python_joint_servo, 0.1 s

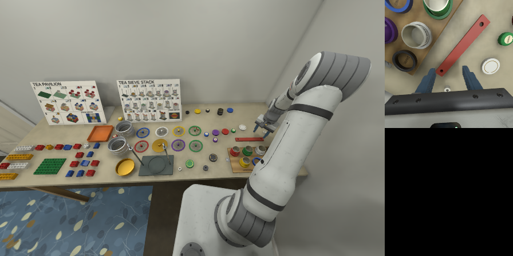R joints 22 36 107 0 37 15, 540 -194 76, 0 0 -100, 61 79 0, 56. Torso joints 485. Base. Head 8 51. Camera -1 161 731, 62 9 -78, 14 -99 0
arm.servo_j([0.384, 0.637, 1.870, 0.002, 0.640, 0.267])
arm.gripper.move(0.056)
torso.move(0.485)
base.move(0.000, 0.000, 0.000)
head.move(0.144, 0.893)

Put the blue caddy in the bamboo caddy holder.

arm.servo_j([0.402, 0.734, 1.671, 0.000, 0.736, 0.251])
